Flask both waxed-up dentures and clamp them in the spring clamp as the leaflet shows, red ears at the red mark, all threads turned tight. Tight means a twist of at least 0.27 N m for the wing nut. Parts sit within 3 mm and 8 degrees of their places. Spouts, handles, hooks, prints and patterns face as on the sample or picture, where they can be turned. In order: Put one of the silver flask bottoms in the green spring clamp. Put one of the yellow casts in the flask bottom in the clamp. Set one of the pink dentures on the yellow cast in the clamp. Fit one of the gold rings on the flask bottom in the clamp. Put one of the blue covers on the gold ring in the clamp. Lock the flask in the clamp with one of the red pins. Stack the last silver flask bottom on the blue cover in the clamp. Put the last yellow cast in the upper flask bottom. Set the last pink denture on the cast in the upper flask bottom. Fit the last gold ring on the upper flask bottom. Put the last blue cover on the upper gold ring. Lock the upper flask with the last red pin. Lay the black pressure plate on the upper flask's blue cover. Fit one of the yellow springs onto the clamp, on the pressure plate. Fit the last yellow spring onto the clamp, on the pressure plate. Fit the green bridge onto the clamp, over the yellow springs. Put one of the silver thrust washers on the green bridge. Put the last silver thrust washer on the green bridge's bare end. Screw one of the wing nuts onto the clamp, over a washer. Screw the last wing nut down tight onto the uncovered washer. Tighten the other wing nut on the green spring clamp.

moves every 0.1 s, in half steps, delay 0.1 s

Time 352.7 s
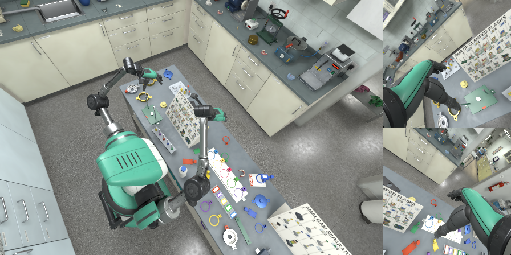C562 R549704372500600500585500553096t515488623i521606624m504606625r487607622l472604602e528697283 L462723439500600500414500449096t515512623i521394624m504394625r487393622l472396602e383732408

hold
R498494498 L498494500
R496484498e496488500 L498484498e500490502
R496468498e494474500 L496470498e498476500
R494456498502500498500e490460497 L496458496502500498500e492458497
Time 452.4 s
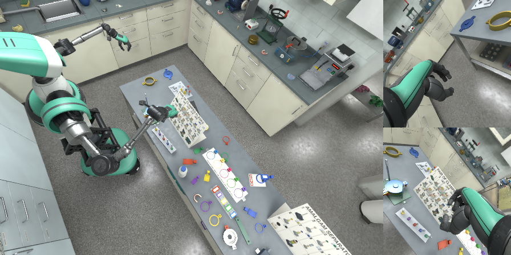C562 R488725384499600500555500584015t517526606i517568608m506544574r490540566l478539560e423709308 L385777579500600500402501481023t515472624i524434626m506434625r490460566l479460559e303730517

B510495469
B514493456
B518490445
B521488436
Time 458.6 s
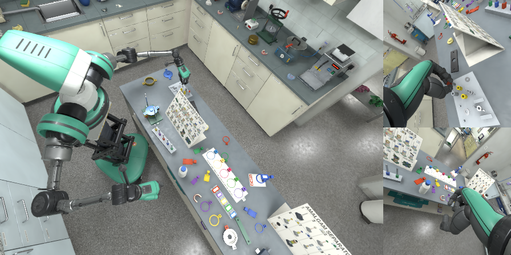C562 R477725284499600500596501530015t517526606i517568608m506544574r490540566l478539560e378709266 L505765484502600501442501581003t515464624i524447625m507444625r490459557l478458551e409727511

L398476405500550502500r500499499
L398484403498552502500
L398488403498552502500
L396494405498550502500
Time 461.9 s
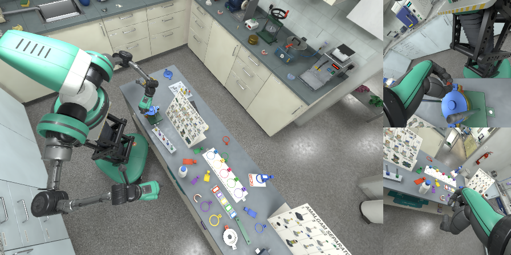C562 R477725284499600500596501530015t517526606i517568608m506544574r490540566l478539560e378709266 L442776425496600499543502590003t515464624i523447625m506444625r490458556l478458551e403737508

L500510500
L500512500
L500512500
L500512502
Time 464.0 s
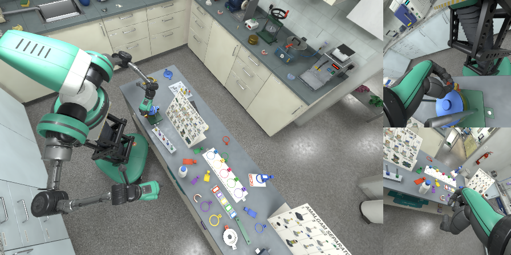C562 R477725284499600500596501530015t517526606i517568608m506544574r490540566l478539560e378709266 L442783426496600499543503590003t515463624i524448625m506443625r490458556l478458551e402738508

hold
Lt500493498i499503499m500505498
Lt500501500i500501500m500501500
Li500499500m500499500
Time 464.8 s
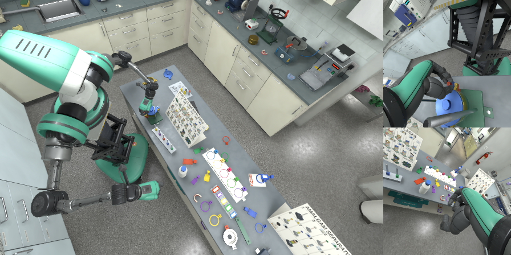C562 R477725284499600500596500530015t517526606i517568608m506544574r490540566l478539560e378709266 L442783426496600499543502590008t515466624i524446625m506441626r490458556l478458551e402738508

Lr500501504l501503503
Lt500502500r500503504l500501504
Lr500501505l500500503
Ll500500502
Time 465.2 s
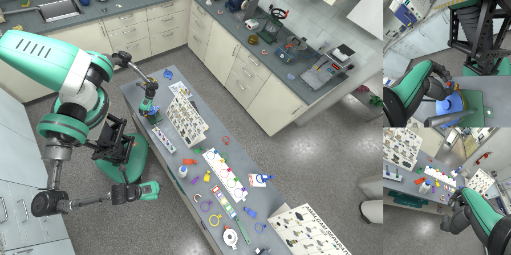C562 R477725284499600500596500530015t517526606i517568608m506544574r490540566l478539560e378709266 L442782426496600499543502590018t515470624i524437625m506436626r490460560l478460555e402738508

Lr500500504l500500502
L500490500
L500470500r500500502l500500502
L502442498t500507500i500494500m500494499
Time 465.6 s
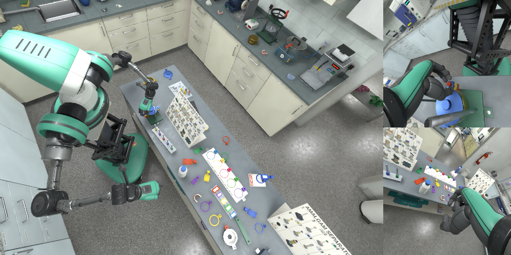C562 R477725284499600500596501530015t517526606i517568608m506544574r490540566l478539560e378709266 L442781426496600499543502590018t515470624i524437625m506436626r490460565l478460557e402737508

L504412494498496498500t500512500i500488500m500489499l501500502
L520398475498494496500t500516500i500484500m500484500
L544406447498492494500t500517500i500483500m500483500
L565424420498492494500t500518500i500483500m500483500
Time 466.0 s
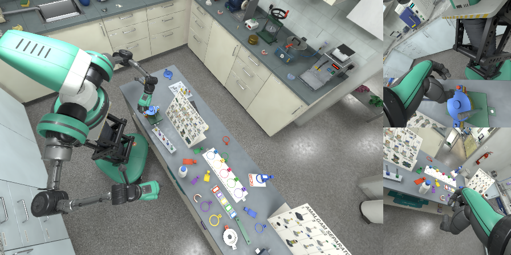C562 R477724284499600500596500530015t517526606i517568608m506544574r490540566l478539560e378709266 L445763423498600498541502591046t515483624i524423625m507422625r490459566l479460559e411737505

L576442405498492494500t500518500i500482500m500483500
L581462399498492494500t500518500i500484500m500483500
L583484397498492494500i499491500m500488500
L587504397497492492500t490507499i500495500
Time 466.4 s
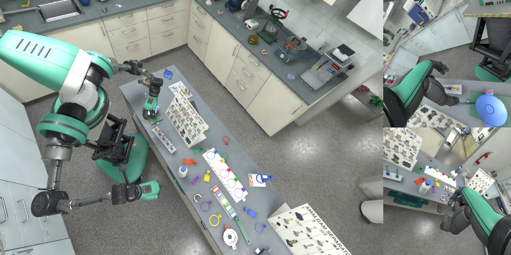C562 R477725284499600500596501530015t517526606i517568608m506544574r490540566l478539560e378709266 L460753404502600498535502594091t527506624i524400625m507400625r490459566l479460559e430741485

L581528401497494492500t494502499i500497500
L570538414497494492500t498501500
L557536431498494494500
L541528451498496494500
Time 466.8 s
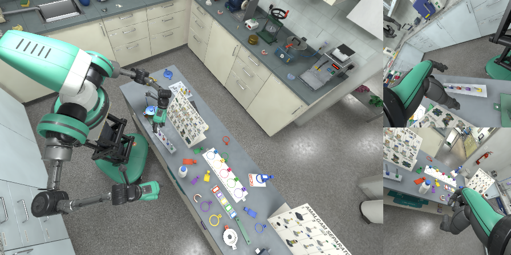C562 R477725283499600500596501530015t517526606i517568608m506544574r490540566l478539560e378709266 L476758384506600497530501595096t515511623i524398625m507397625r490459566l479460559e439741469

L526520468
L515512483498498496500
L508506495
hold
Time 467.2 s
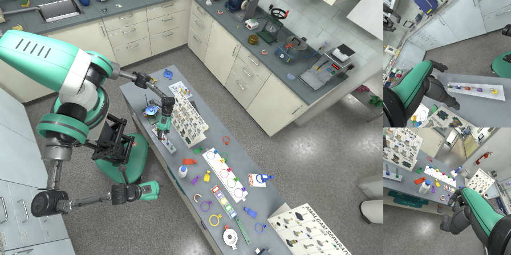C562 R477725284499600500596500530015t517526606i517568608m506544574r490540566l478539560e378709266 L481761378508600497529501596096t515510624i524398626m507397625r490459566l479460559e440741464

hold
hold
B501499500
B504496500
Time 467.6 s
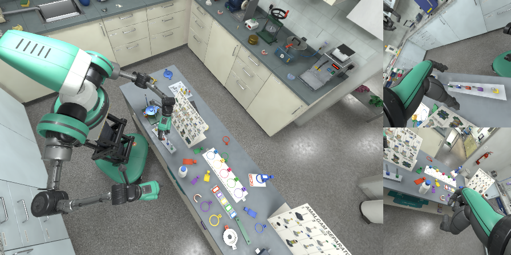C562 R477725284499600500596501530015t517526606i517568608m506544574r490540566l478539560e378709266 L482762378509600496529501596096t515510624i524398626m507397625r490459566l479460559e440741464

B508491500
B512486500
L502502494 B516481500
B520476500
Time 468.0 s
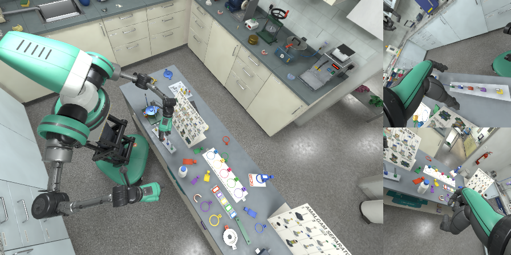C562 R480724280500600500596500530015t517526606i517568608m506544574r490540566l478539560e382709261 L485761374509600496529501596096t515510624i524398626m507397625r490459566l479460559e444741459

B524472500
B527468501
B530464501
B533460500
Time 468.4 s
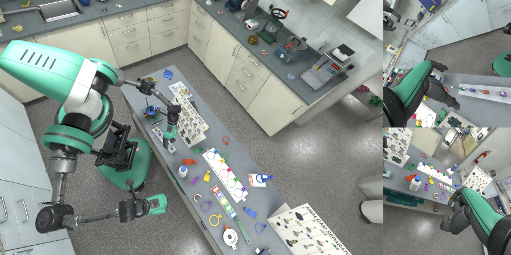C562 R489724267500600500595500530015t517526606i517568608m506544574r490540566l478539560e392709247 L494762361509600496529501596096t515510624i524398626m507397625r490459566l479460559e454741445

B537457500
B539454500
B541452501
B543450500
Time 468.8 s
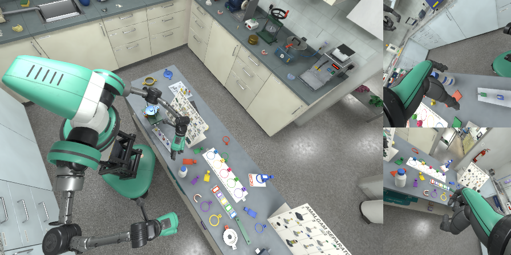C562 R503725247499600500595500530015t517526606i517568608m506544574r490540566l478539560e406709226 L507762341509600496529501596096t515510624i524398626m507397625r490459566l479460559e468741425

B544449500
B545447500
B545446501
B546446501
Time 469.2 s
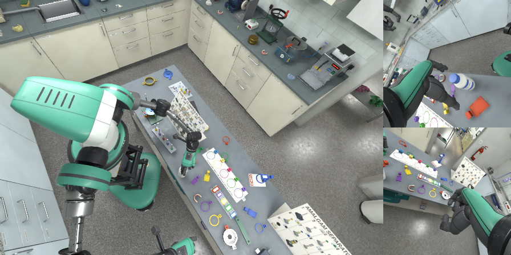C562 R519724224499600500595500530015t517526606i517568608m506544574r490540566l478539560e423709203 L523762319509600496528501596096t515510624i524398626m507397625r490459566l479460559e484741401

B546446501
B546447500
B544448500
B543450500
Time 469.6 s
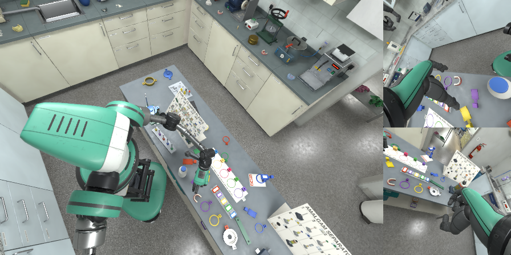C562 R534725203499600500595500530015t517526606i517568608m506544574r490540566l478539560e436709185 L538762297509600496528501596096t515510624i524398626m507397625r490459566l479460559e497741384

B541452501
B539454500
B536457500
B534460500
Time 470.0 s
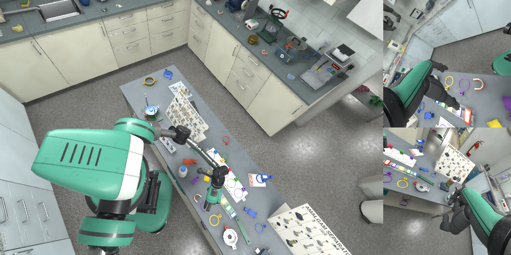C562 R551725179499600500595501530015t517526606i517568608m506544574r490540566l478539560e454709159 L555762273508600496528501596096t515510624i524398626m507397625r490459566l479460559e515741357

B531464501
B528467500
B524471500
B520476500
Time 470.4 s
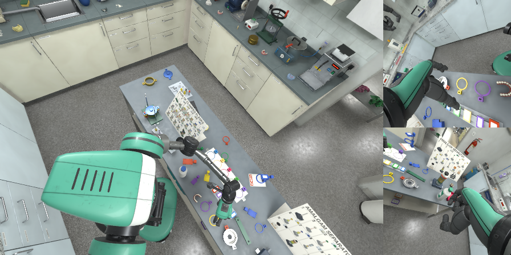C562 R562725165499600500595501530015t517526606i517568608m506544574r490540566l478539560e463709147 L566762259508600497528501596096t515510624i524398626m507397625r490459566l479460559e523741345

B517481501
B513485500
B508490500
B504495500
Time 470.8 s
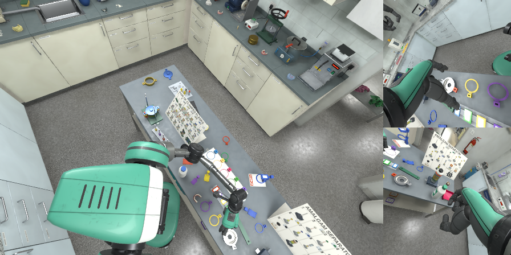C562 R568725155499600500595501530015t517526606i517568608m506544574r490540566l478539560e469709138 L572762250508600497528501596096t515510624i524398626m507397625r490459566l479460559e530741336

hold
hold
hold
hold
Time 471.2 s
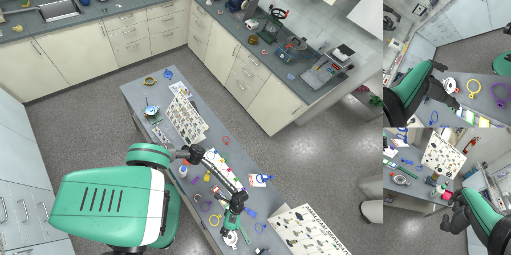C562 R569724155499600500595500530015t517526606i517568608m506544574r490540566l478539560e470709136 L573762249509600496528501596096t515510624i524398626m507397625r490459566l479460559e531741335

hold
L509512487
L520526475500498498500
L535546456498496496500
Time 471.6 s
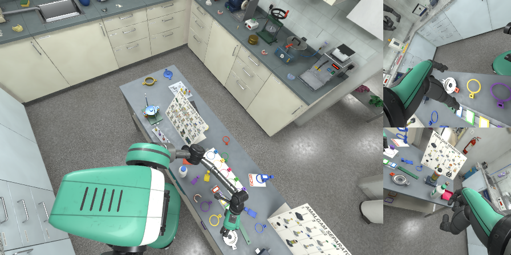C562 R569725154499600500595501530015t517526606i517568608m506544574r490540566l478539560e470709136 L574763247509600496528501596096t515510624i524398626m507397625r490459566l479460559e531741333

L546562441498494496500
L551574431498494496500
L550578433500494494500
L544572445500494494500
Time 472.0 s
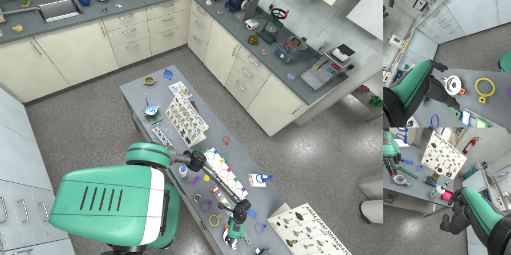C562 R569725154499600500595501530015t517526606i517568608m506544574r490540566l478539560e470709136 L583776235511599496524501597096t515510624i524398626m507397625r490459566l479460559e533741319

L533560460498494494500
L518544477
L507532490
L500518498
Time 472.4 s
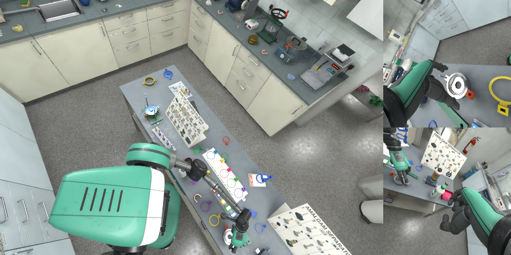C562 R569725154499600500595501530015t517526606i517568608m506544574r490540566l478539560e470709136 L589787228513599496521501598096t515510624i524398626m507397625r490459566l479460559e533741312

hold
hold
hold
L500510502
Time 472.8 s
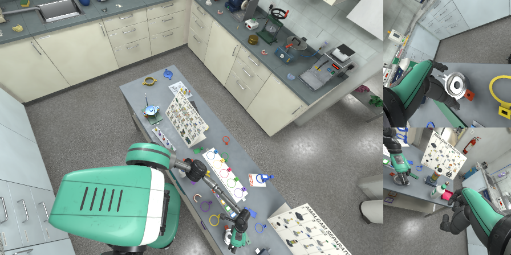C562 R569725154499600500595501530015t517526606i517568608m506544574r490540566l478539560e470709136 L589789228514599496521501598096t515510624i524398626m507397625r490459566l479460559e532741311

L498522502
L498532500500502500500
L500532500
L500528500
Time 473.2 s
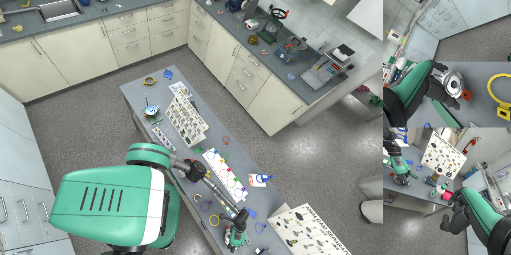C562 R569725154499600500595501530015t517526606i517568608m506544574r490540566l478539560e470709136 L589794228514599496522501598096t515510624i524398626m507397625r490459566l479460559e532742311

L498520500
hold
L500502500
hold
